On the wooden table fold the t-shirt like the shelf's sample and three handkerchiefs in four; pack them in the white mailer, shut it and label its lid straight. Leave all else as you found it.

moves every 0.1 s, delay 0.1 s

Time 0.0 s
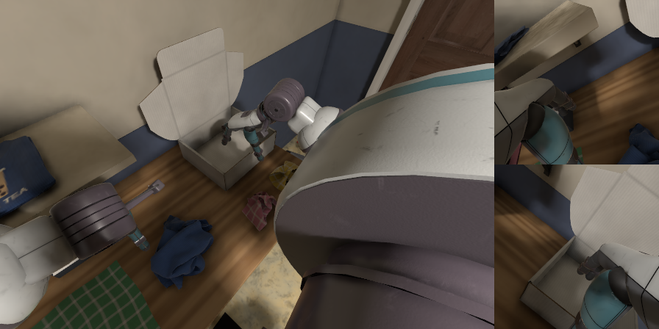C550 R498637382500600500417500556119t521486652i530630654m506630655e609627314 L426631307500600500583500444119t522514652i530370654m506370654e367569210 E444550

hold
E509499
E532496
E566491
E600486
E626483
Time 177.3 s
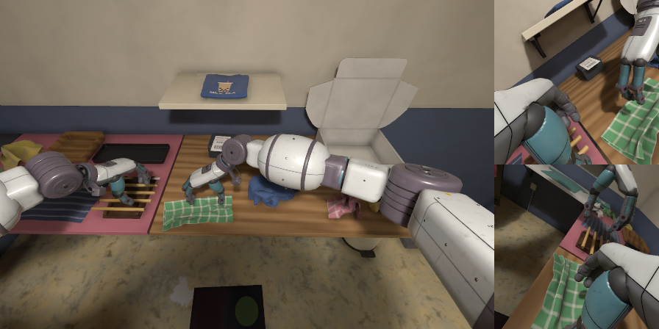C543 R461662376497600499400497497084t521506653i530610655m506610655e584591325 L411643371510599510472512405060t521482653i530402655m506401654e336575245 E500543

R480522499502489497500
R488528500501495499500
R496528500
R499521500500499500500
R501511500
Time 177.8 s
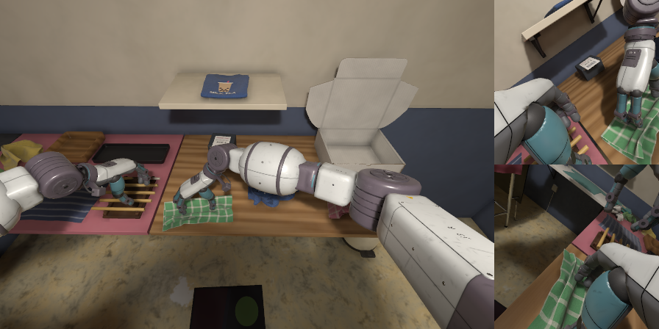C543 R455674376500600500401500486084t521506653i530610655m506610655e573597324 L411643371510599510472513405060t521482653i530402655m506401654e336575245 E500543

hold
hold
hold
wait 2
R500502500
R500504500
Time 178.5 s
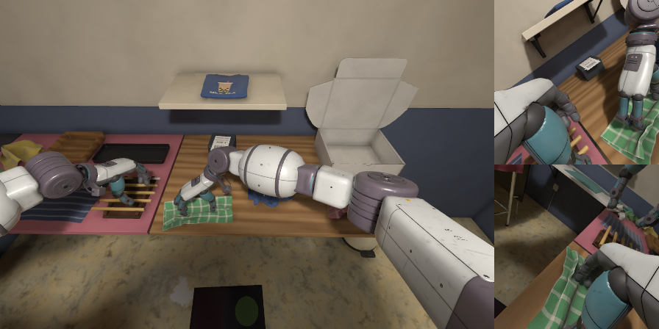C543 R455675376500600500401500486084t521506653i530610655m506610655e573598324 L411643371510599510472513405060t521482653i530402655m506401654e336575245 E500543

R500506500
R500506500
R500506500m500501500
hold
Rm500502501
hold
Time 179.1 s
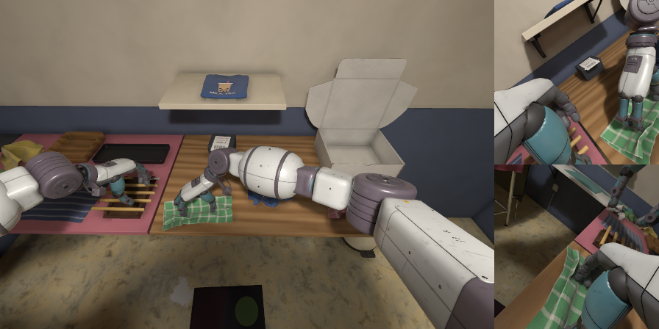C543 R455676376499600500401499486084t521505653i530610655m506609654e572599324 L411644371510599510472513405060t521482653i530402655m506401654e336575246 E500543

Rt500501500
Rm500503501
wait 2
Rt500504500i500497500m500497501
R500506500500500499500t500505500i500496500m500495501
Ri500496500
R501505500t500505500i500495500m500495500
Rt500505500i500495500m500495500
Rt500505500i500495500m500495500
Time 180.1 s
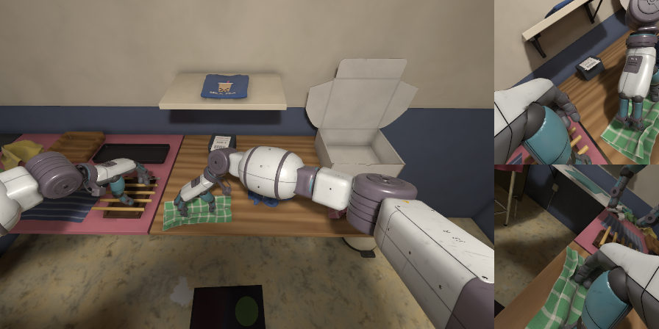C543 R455676376499600501401499486076t521509653i530605655m506605654e573599324 L411643371510599510472513405060t521482653i530402655m506401654e336575246 E500543

Rt500505500i500495500m500495500
R501506500500500498500t500505500i500495500m500495500
Rt500505500i500495500m500495500
Rt500505500i500495500m500496500
R502505500t500505500i500495500m500496500
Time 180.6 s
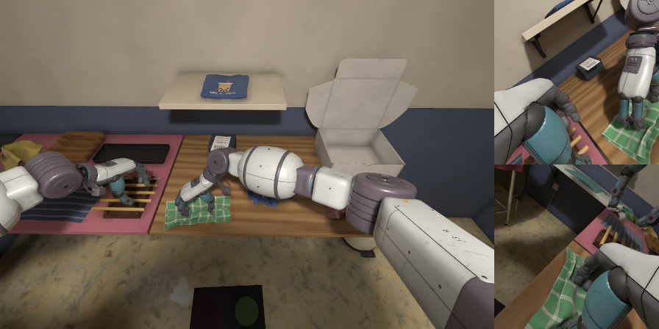C543 R454676376500600501401500486066t521514653i530602655m506599654e572599324 L411643371510599510472513405060t521482653i530402655m506401654e336575246 E500543

Ri500495500m500496500
R502506500t500504500i500495500m500496500
Rt500504500i500495500m500496500
R501506500500500498500t500504500m500496500
R501505500t500504500i500495500m500496500
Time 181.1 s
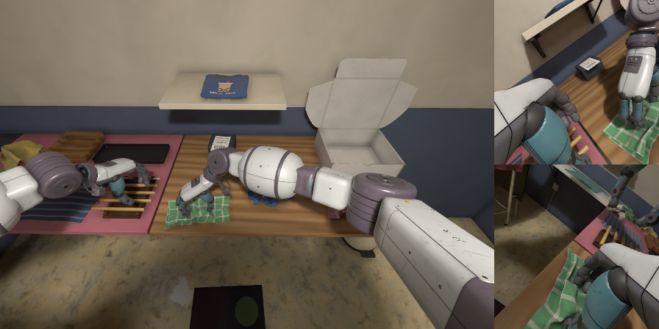C543 R455676376500600500401500486057t521519653i530599655m506594654e572598324 L411643371510599510472513405060t521482653i530402655m506401654e336575246 E500543

Rt500504500i500495500m500496500
R502506500t500504500i500495500m500496500
R502506500500500498500t500504500i500495500m500496500
Rt500504500m500496500
Rt500504500i500495500m500496500
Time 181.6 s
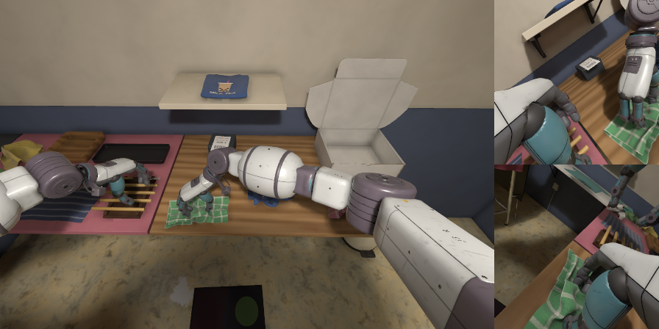C543 R455676376500600500401500486048t521524653i530597655m506588654e572598324 L411643371510599510472513405060t521482653i530402655m506401654e336575246 E500543

Rt500504500m500496500
Rt500504500i500495500m500496500
Rt500504500i500495500m500496500
Rt500504500m500496500
Rt500504500i500495500m500496500
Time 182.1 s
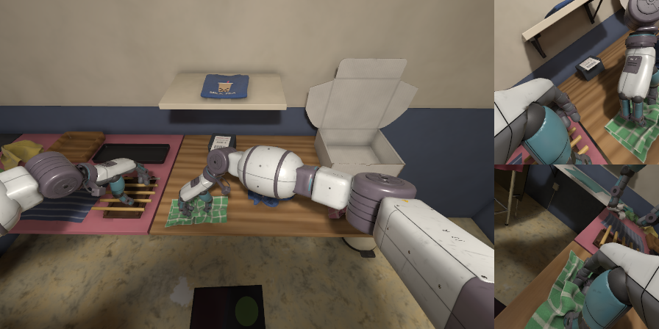C543 R455676376500600500401500486039t521529653i530594655m506582654e572598324 L411643371510599510472513405060t521482653i530402655m506401654e336575246 E500543

R501505500500500497500t500504500i500495500m500496500
Rt500504500m500496500
R501506500t500505500i500495500m500495500
Ri500495500m500495500
Rt500504500m500495500
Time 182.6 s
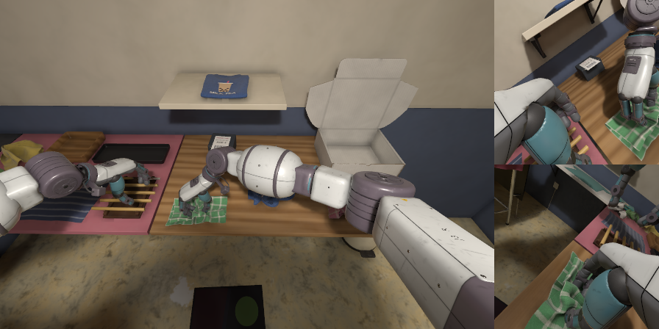C543 R454676376501600500401501486029t522534653i529590655m506577654e572598325 L411643371510599510472513405060t521482653i530402655m506401654e336575246 E500543

Rt500505500i500495500m500495500
Ri500495500m499495500
R502505501t500505500m499495500
Rt500505500i501496500m500495500
R502506500t500505500i501496500m500495500
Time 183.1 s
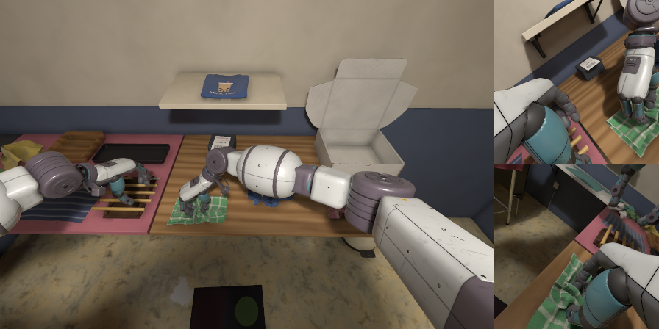C543 R455676376502600500401502486016t522540654i529584654m505570655e572598325 L411643371510599510472513405060t521482653i530402655m506401654e336575246 E500543

Rt500505500i500496501m500495500
Rt500506500i500496501m500495500
Rt500506500i500496501m500494500
Rt500506500i500494500
Rt500507499i500493499
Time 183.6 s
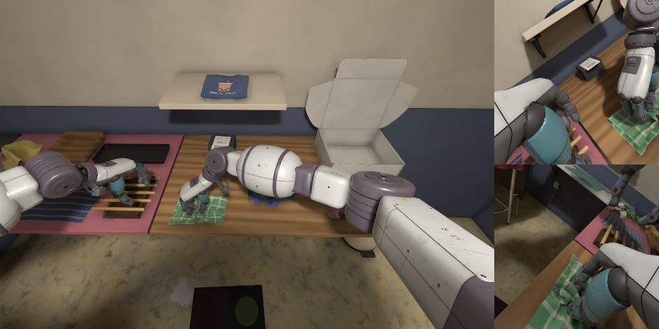C543 R454676376502600500401502486004t522546654i530578655m506563655e572598325 L411643371510599510472513405060t521482653i530402655m506401654e336575246 E500543

Rt500506499i500493499m500498499
Rt500503499i500493500
hold
R501503501
R500499501t500510497i500496498m501496498
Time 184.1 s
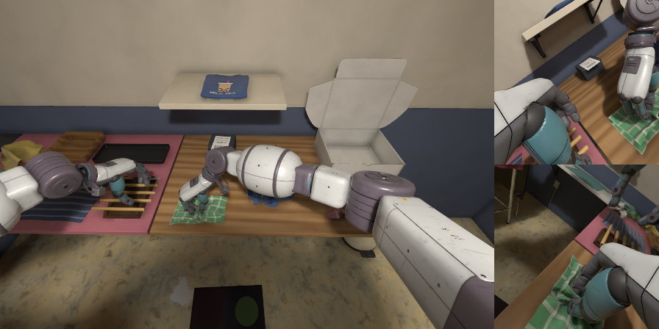C543 R455676376502600500401502486000t522547654i530571656m505563655e572598325 L411643371510599510472513405060t521482653i530402655m506401654e336575246 E500543

R498492500t500516496i500494497m501494498
R496484500t501520494i500491496m501493497
R495480500
R495480499500500501500
R495480499
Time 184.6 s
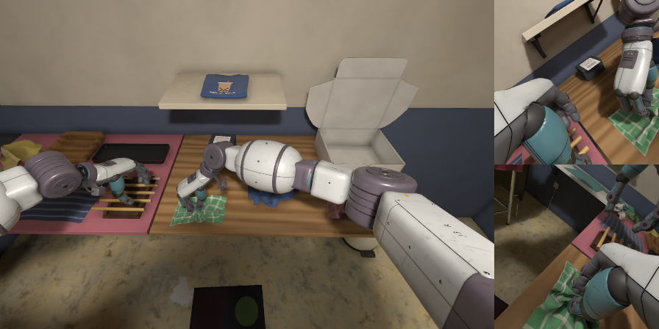C543 R453669376503600500401503486000t522549654i530571655m506564656e572594326 L411643371510599510472513405060t521482653i530402655m506401654e336574245 E500543

R496480500e502488505
R496483501
R497487500
R498493499
hold
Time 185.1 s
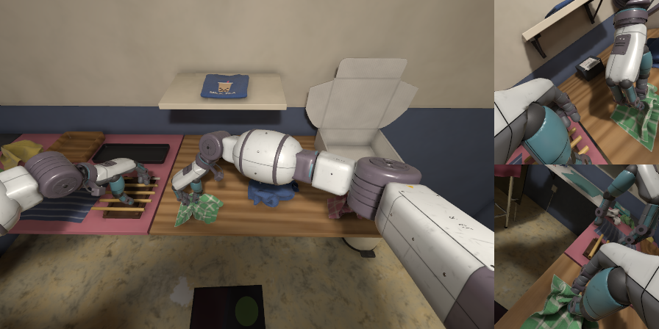C543 R451660376502600500401502486000t522549654i530571655m506564656e572590328 L411643371510599510472513405060t521482653i530402655m506401654e336575245 E500543

hold
hold
hold
R498496500500501502500
R496491500500502504500
R494485500500502505500
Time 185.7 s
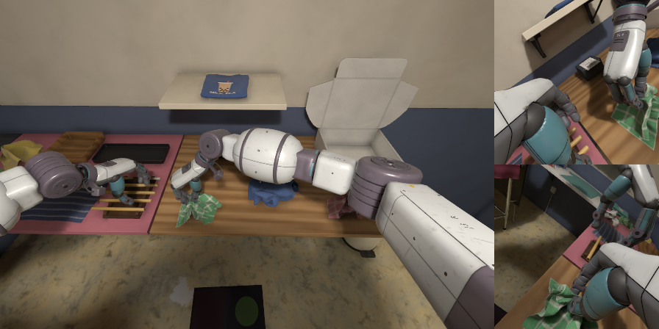C543 R450658376499600500401499488000t522549654i530571655m506564656e573590328 L411643371510599510472513405060t521482653i530402655m506401654e336575245 E500543

R493482500499502507500
R492480500499502508500
R492481500499502508500
R491480500500502507500e506499499
R491480500500502507500e505499499
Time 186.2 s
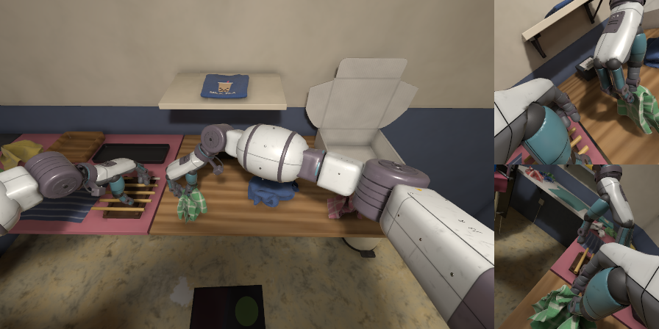C543 R445648376487599500401487491000t522549654i530571655m506564656e576591327 L411643371510599510472513405060t521482653i530402655m506401654e336574245 E500543

R491479500500502507500e505501498
R492481500499503508500e505503497
R494485500499502506500
R496489500500501505500
R497495500
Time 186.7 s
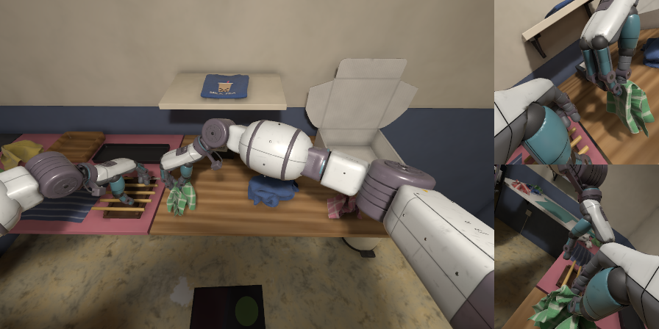C543 R441639376475597500403475495000t522550654i530571655m506564656e578592326 L411644371510599510472513405060t521482653i530402655m506401654e336575245 E500543

hold
hold
hold
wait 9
R503497500 L502500500500499497500t500495500i500504500m500503500
R505494501500501501500 L503500501500499493500t500493500i500505500m500507500
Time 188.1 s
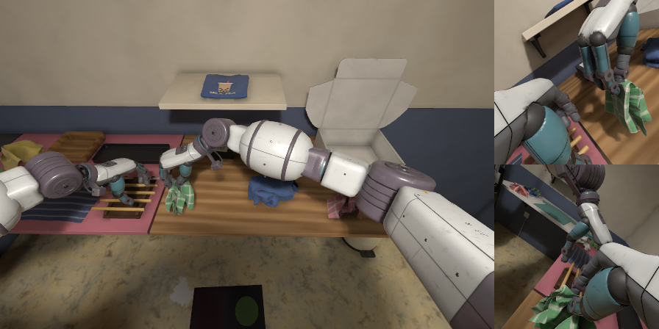C543 R441638376475597500403475495000t522550654i530571655m506564656e578592326 L411644371511599510473513405059t521482653i530403655m506402654e336575245 E500543

R508490502500501502500 L504499501499498488500i500505500m500510500
R510489501499500503500 L506499500499497485500t500496500i500506500m500505500
R511487502499500503500 L507500500499496483500t500497500i500505500m500504500
R512488502 L507500500499496482500t500497500
R511487502500501502500 L507500501499496482500t500499500m500501500
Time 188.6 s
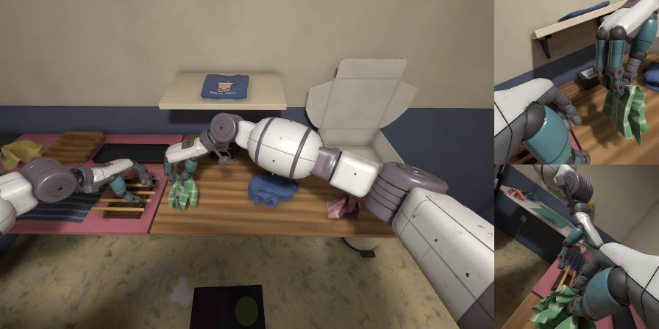C543 R446633377471596500404471496000t522550654i530571655m506564656e584592325 L415643372536593510482517403043t521474653i530411655m506411654e335574243 E500543

R511487503500501503500 L507500500500496483500t500495499i500505499m500503499
R512488503500500503500 L507500500500496483500t500499500i500501500m500501500
R512488502500500503500 L507500500499496483500t500497500i500502500m500501500
R511487502 L508500501499497483500t500501500i500498500m500499500
R511488502499501502500e512496498 L507501501499497483500m500499500
